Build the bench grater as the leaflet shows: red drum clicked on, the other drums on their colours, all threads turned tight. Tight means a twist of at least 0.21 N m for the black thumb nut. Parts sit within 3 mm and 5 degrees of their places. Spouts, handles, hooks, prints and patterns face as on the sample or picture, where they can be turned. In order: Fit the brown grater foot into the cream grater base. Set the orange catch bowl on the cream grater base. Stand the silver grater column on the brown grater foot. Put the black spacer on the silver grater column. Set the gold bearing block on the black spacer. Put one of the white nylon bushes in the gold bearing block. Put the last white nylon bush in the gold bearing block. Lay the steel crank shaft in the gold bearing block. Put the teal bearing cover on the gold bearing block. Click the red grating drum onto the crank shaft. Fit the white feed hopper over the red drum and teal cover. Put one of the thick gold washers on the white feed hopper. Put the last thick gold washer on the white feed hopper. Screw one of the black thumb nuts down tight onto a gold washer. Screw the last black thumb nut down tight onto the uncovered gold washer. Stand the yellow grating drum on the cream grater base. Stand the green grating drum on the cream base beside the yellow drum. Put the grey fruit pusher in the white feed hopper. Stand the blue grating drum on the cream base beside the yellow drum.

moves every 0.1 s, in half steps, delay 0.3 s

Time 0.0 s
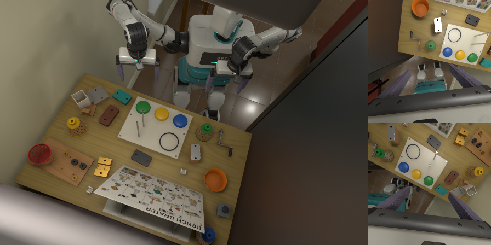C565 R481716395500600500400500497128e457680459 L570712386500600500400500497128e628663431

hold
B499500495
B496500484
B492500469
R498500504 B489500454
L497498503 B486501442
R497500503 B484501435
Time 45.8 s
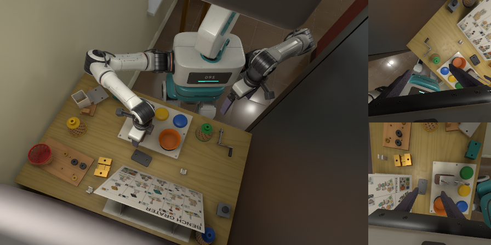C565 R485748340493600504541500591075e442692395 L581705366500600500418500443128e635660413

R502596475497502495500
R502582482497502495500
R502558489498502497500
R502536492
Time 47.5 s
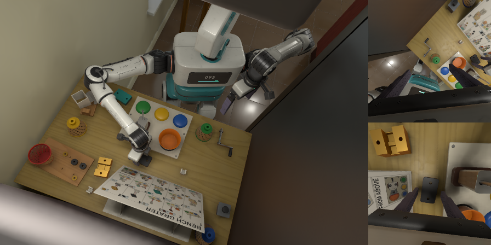C565 R485786330500600500544500590075e439708388 L581705366500600500418500443128e635660413

R500510500
R500504500
hold
R500502500501500502468
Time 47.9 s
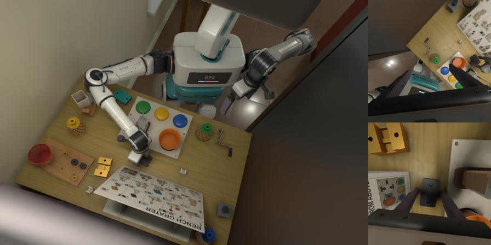C565 R485791330500600500544500590075e438712387 L581705366500600500418500443128e635660413

hold
hold
hold
hold
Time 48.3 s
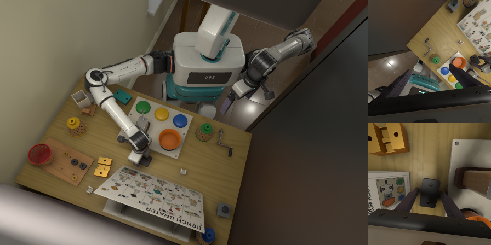C565 R485791330500600500544500590075e438712387 L580705366500600500418500443128e635660413

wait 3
R501488502
R501472502500502500500
R499450506500506500500
R498428508500510500500
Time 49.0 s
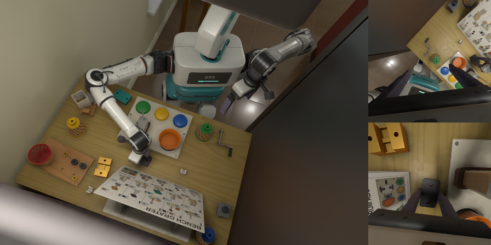C565 R485791330500600500544500590054e438712387 L580705366500600500418500443128e635660413

R500410512500514500500
R500400514500518500500
R499394517500518500500e504464517
R499394517500520500500e507460514
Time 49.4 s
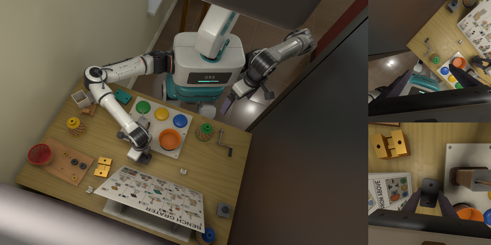C565 R485781331500600500547500588054e438709389 L580705366500600500418500443128e635660413

R499396517501520502500e511462510
R498402518501522502500e513464508
R498416523500526500500e509470513
R497434528500532500500e504476517
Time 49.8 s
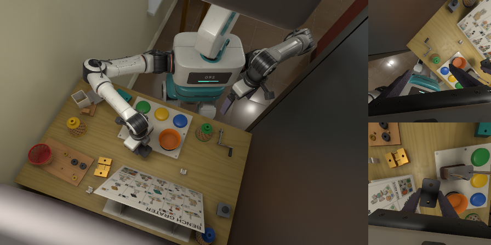C565 R485758334500600499560500580054e438702393 L580705366500600500418500443128e635660413

R497458535502544499500
R497480543502552499500
R497494547501556502500
R498498552501560502500
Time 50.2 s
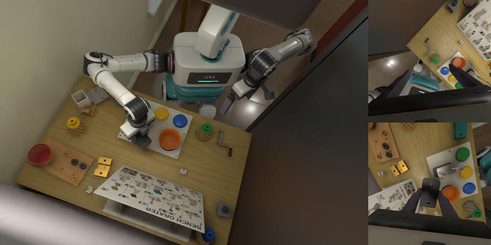C565 R484739339500600499575501566054e440695396 L581705366500600500418500443128e635660413

R498498552502562499500
R495498551502562499500e481506534
R497500550502560499500e483506533
R497500547500556500500
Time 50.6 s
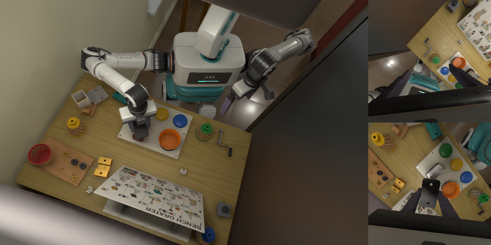C565 R484736350499600499596501529054e436696401 L580705366500600500418500443128e635660413

R499504539500546500500
R499508527502534499500e490520507
R498512516502520499500e493518500
R500512507e494512499
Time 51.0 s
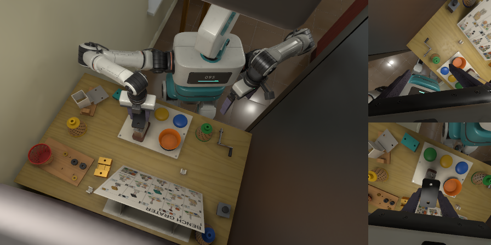C565 R483736361500600499599500484054e432698408 L581705366500600500418500443128e635660413

R501508502500502500500
R500506500
hold
hold
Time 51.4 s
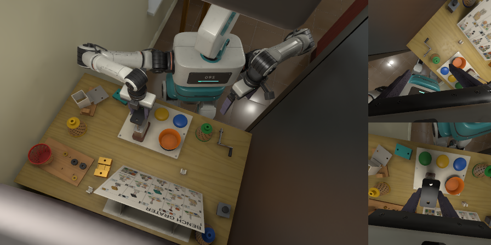C565 R483738365500600499595499468054e430702409 L580705366500600500418500443128e635660413

hold
R500500500
R499504498501500502500
R499506498
R499508498
R499510498
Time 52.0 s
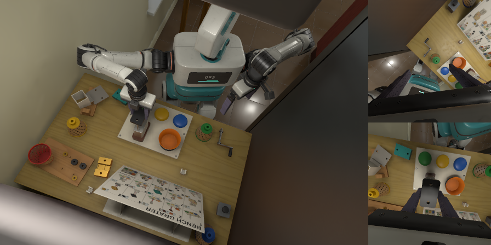C565 R483739365500600499595499467054e430702409 L581705366500600500418500443128e635659413

R500512500
R500510500
R500510500
R500510500
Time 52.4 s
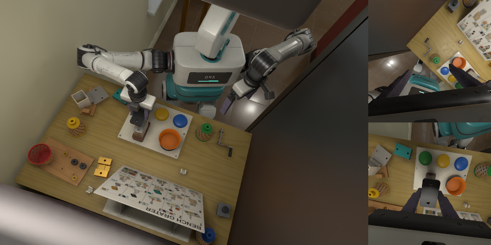C565 R483741365500600500595500467054e430703409 L581705366500600500418500443128e635659413

R500510500
R500510500
R500510500
R500510500
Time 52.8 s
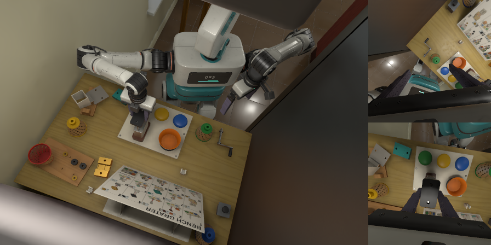C565 R483743365500600500595500467054e429704409 L581705366500600500418500443128e635659413

R500508500
R500508500
R500500500
hold
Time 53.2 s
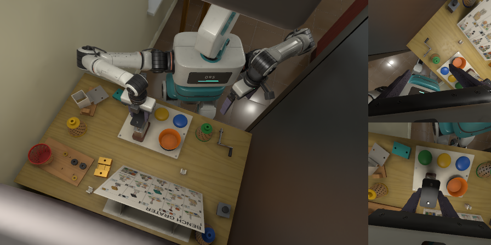C565 R483745364500600500595500467054e429705409 L581705366500600500418500443128e635659413

hold
hold
hold
hold
R501502502
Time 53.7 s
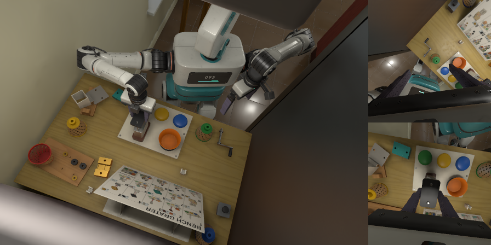C565 R483745364500600500595500467054e429705409 L581705366500600500418500443128e635660413

R502504503
hold
R498502501
R496500501
R496500498
R497500495
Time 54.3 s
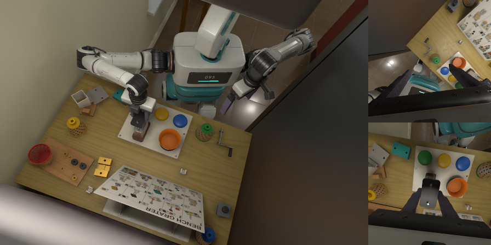C565 R483746365500600500595500467054e429705409 L580705366500600500418500443128e635659413

R499500496
R501500497
R503500498
R503500501
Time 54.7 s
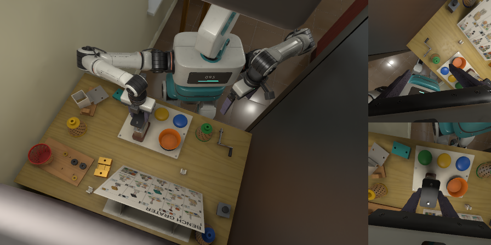C565 R483746365500600500595500468054e428706409 L581705366500600500418500443128e635659413

hold
R499500503
R498502501
hold
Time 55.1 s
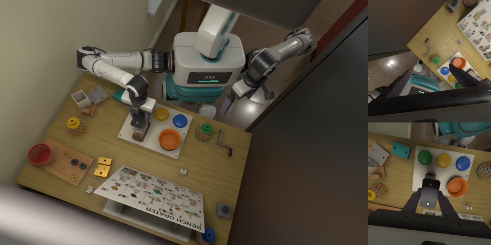C565 R483746364500600500595500467054e429705409 L581705366500600500418500443128e635659413

hold
hold
R500506500
R500514500
R499526498
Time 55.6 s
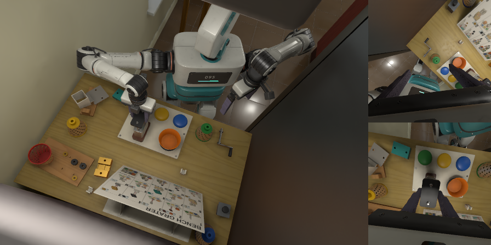C565 R483746365500600500595500467054e429706409 L581705366500600500418500443128e635659413

R499536498
R500544500
R500546500
R498544501
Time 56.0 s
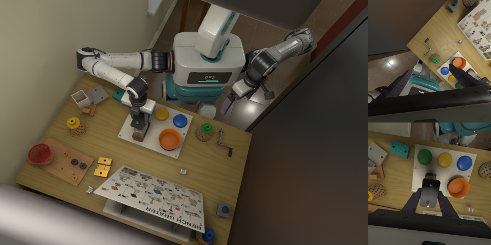C565 R483751364500600500595500468054e428707409 L581705366500600500418500443128e635659413

R500540500
R500532500
R500522500
R500512500
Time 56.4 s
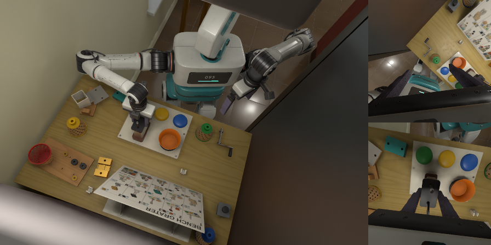C565 R483761364500600500595500468054e426712410 L581705366500600500418500443128e635659413

hold
R500502500
hold
hold
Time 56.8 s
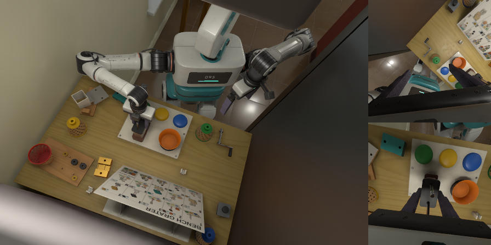C565 R483765364500600500595500467054e426715411 L581705366500600500418500443128e635659413

R500500500
hold
hold
hold
R500500500500500500510
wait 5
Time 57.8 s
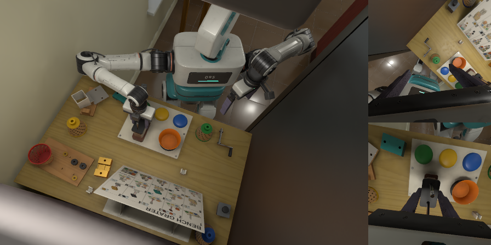C565 R483765365500600500595500467064e426715411 L581705366500600500418500443128e635659413

R500496500
R500490500
R500472500
R500454500
R500436500
R500426500500498500500
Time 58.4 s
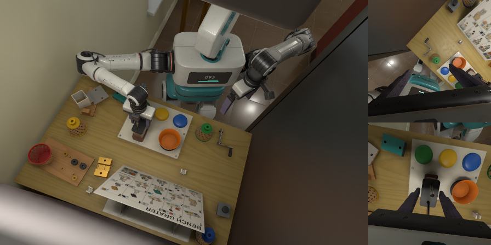C565 R483764364500600500595500467064e426714411 L580705366500600500418500443128e635659413

R498426497500496500500
R493432493501492502540
R484448482501480502540e511472495
R475464469500468500540
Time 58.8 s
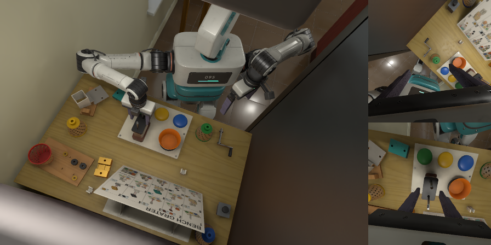C565 R483750364500600500595500468064e428709409 L581705366500600500418500443128e635659413

R463478455500456500540
R454490444500444500500
R449498440498438501500
R448502438498436501500
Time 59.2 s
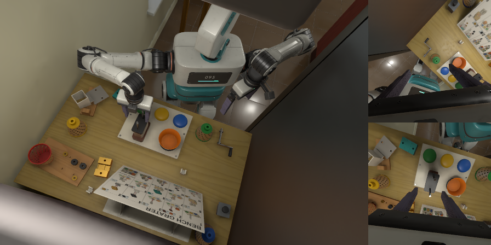C565 R479738360500600500598500482090e430703407 L581705366500600500418500443128e635660413

R451516439498438501500e506500484
R452532441498440501500
R451550443498442501500
R454568444498444501500
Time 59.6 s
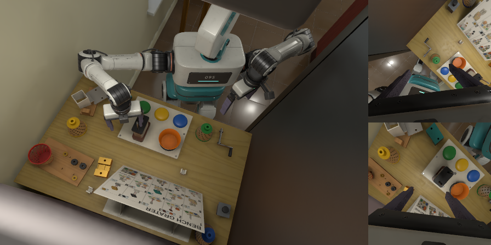C565 R469737348500600500596500527108e431704403 L580705366500600500418500443128e635660413

R454580444498444501500
R454584444498444501500
R455586446498444501500
R456586447498446501500e506516480
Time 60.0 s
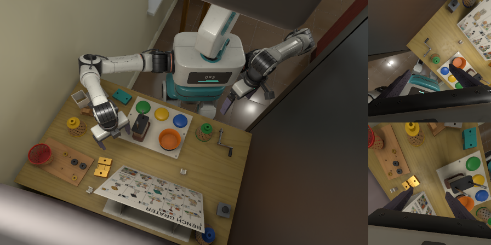C565 R458747335500600500575500566108e432707400 L580705366500600500418500443128e635659413

R458578451498450501500e509512477
R464566456497456499500e511510476
R475548469497470499500e506514484
R485528481498482501500e505508490
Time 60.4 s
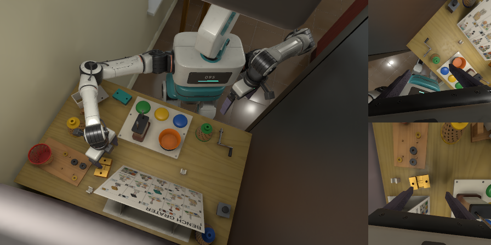C565 R448766323500600501542499591108e433712395 L580705366500600500418500443128e635659413

R495512492498490501500
R499504496
hold
R500500500
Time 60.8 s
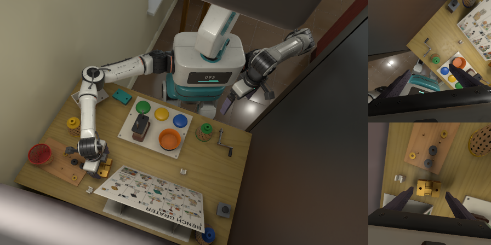C565 R442777316500600500518500598108e435714391 L580705366500600500418500443128e635659413

hold
hold
R500504500
R498508501
R498518501
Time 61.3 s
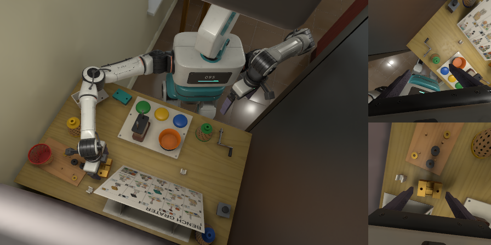C565 R442777316500600500516500599108e435714391 L581705366500600500418500443128e635660413

R497526499
R497534499
R500538500
R500536500
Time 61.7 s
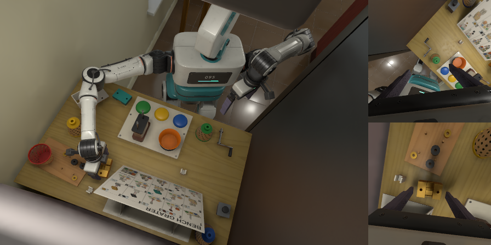C565 R442780316500600500517500599108e435715391 L581705366500600500418500443128e635660413

R500528500
R500518500
R500510500
hold
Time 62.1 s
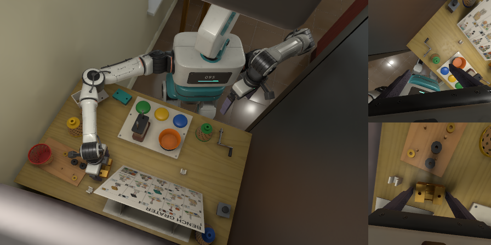C565 R442788316500600500517500599108e434717391 L580705366500600500418500443128e635660413

hold
R502500499500500500468
hold
R500500500
hold
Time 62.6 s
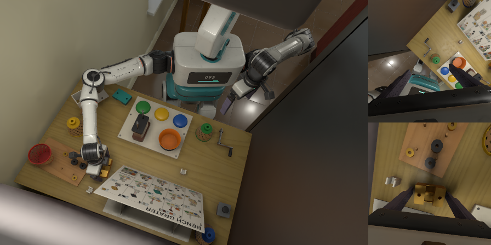C565 R442790316500600500517500599108e434718391 L581705366500600500418500443128e635660413

hold
hold
hold
hold
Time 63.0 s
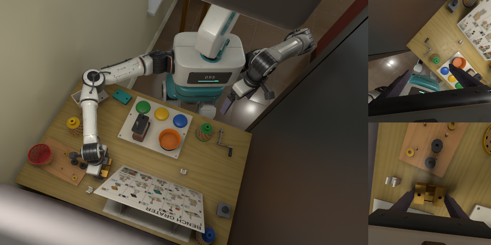C565 R442790316500600500517500599088e434718391 L581705366500600500418500443128e635660413

R501490502
R504476507
R512454511
R518436520500502500500
R523422528500504500500
R529414534500504500500
R535412539500504500500e494476520
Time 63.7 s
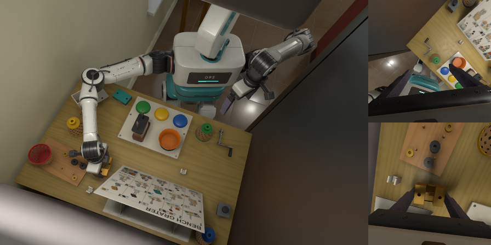C565 R443785317500600500517500599088e433717392 L580705366500600500418500443128e635660413

R537412543502504499500e498472518
R539416546502504499500
R542418549502504499500
R544420553502504499500
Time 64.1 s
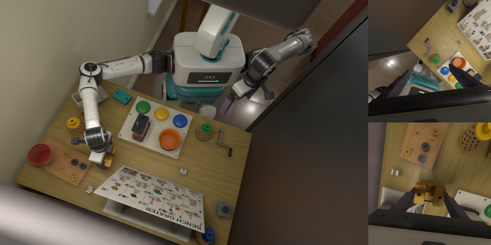C565 R449767324499600499520501598088e432713397 L580705366500600500418500443128e635659413

R547422553502506499500
R548430555502506499500
R550440558502506499500e503474515
R555456562500506500500e501470523
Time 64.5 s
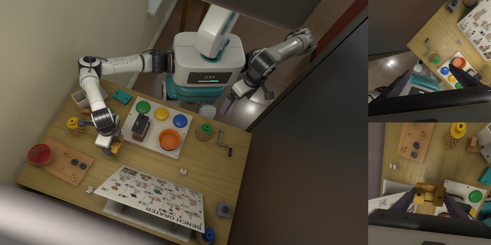C565 R458749335500600499523501597088e431709401 L580705366500600500418500443128e635659413

R559472569500506500500e499476524
R559486569502506499500e499486520
R555496567503506498500
R547504553503504498500
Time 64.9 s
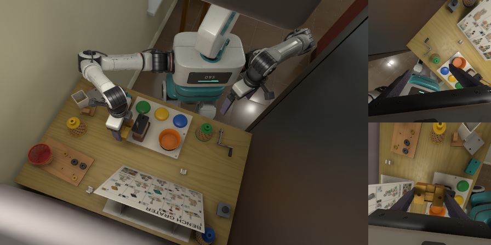C565 R469736348499600499528501596088e431703404 L580705366500600500418500443128e635659413

R534506538502504499500
R519508521
R508510509
R503508501
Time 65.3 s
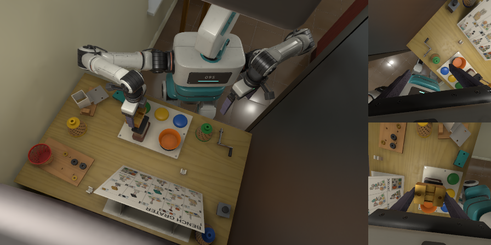C565 R480735362499600499531501595088e431702408 L581705366500600500418500443128e635660413

R502504499
hold
R500500500
hold
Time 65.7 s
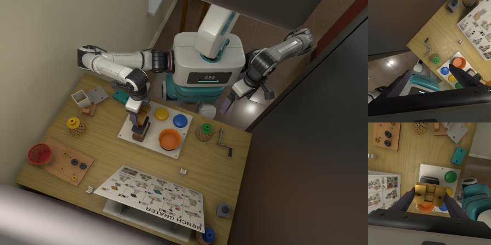C565 R483737365500600500533500595088e430702408 L580705366500600500418500443128e635660413

hold
hold
R500498500
R499500498
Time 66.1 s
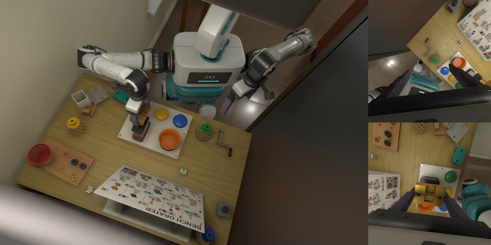C565 R483738365500600500532500595088e430703408 L580705366500600500418500443128e635660413

R499504498
R500508500
R500508500
R500508500
R500510500
R500510500
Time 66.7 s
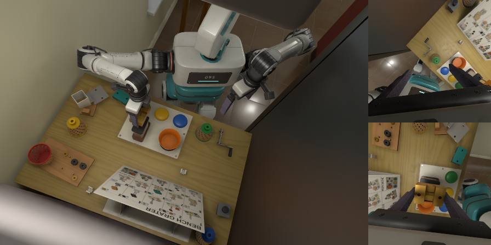C565 R483739364500600500533500595088e430703408 L580705366500600500418500443128e635660413

R500508500
R501508502
R501508502
R500508500
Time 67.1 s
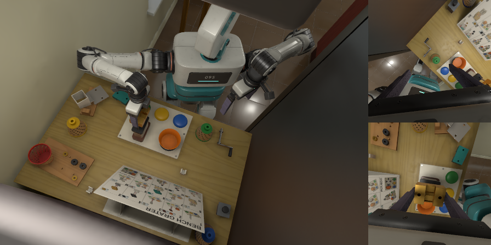C565 R483742364500600500532500595088e429705408 L580705366500600500418500443128e635660413

R500508500
R500506500
hold
hold
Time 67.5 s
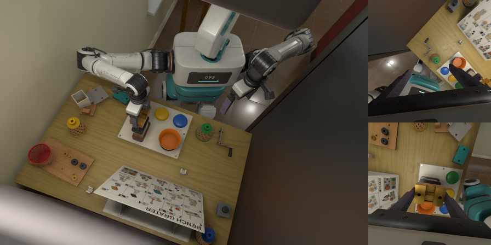C565 R483744364500600500533500595088e429706408 L580705366500600500418500443128e635660413

hold
R500506500
R500516500
R500528500
R501538502
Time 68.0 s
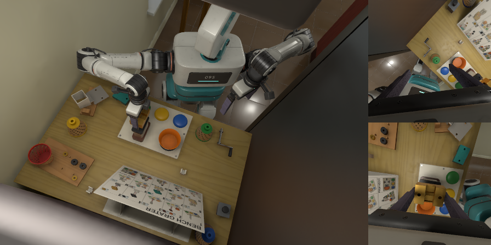C565 R483745364500600500533500595088e429706408 L580705366500600500418500443128e635660413

R501544502
R500542500e494514506
R500534500e495508508
R500524500
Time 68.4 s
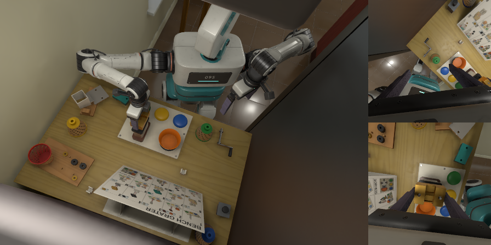C565 R483751364500600500533500595088e428709409 L580705366500600500418500443128e635660413

R500514500
R498506501
hold
R501500502
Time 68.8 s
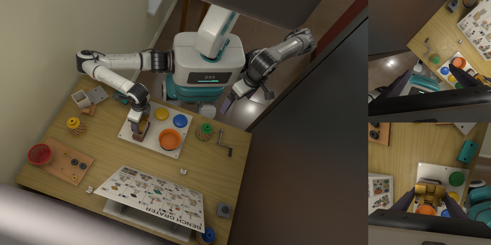C565 R483760364500600500532500595088e426712410 L580705366500600500418500443128e635659413

hold
hold
R500500500
R500502500500500500510
R500502500500500500509
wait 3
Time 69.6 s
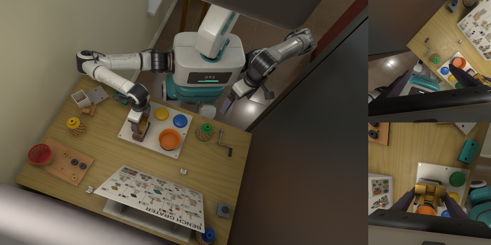C565 R483760364499600500533501595088e426713410 L581705366500600500418500443128e635659413

hold
hold
hold
R500494500
R500486500
